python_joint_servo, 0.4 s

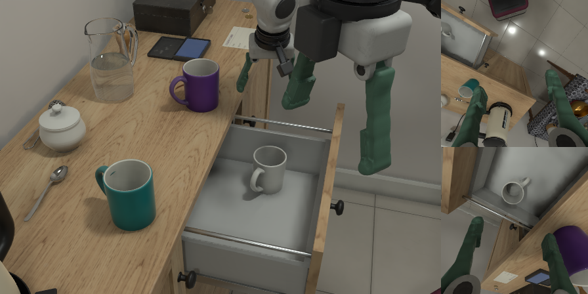R joints -13 82 94 -108 84 -59, 273 -507 868, -9 -17 -98, 87 -49 0, 100. L joints 114 1 1 -156 108 -156, 524 -47 1147, 0 0 -100, 0 100 0, 100. Torso joints 738. Camera 796 225 1421, -38 -68 -63, -87 49 0
right.servo_j([-0.229, 1.440, 1.635, -1.885, 1.458, -1.033])
right.gripper.move(0.100)
left.servo_j([1.983, 0.021, 0.024, -2.721, 1.882, -2.726])
left.gripper.move(0.100)
torso.move(0.738)

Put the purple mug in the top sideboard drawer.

right.servo_j([0.070, 1.442, 1.226, -1.784, 1.620, -1.099])
left.servo_j([1.955, 0.020, 0.084, -2.723, 1.912, -2.711])
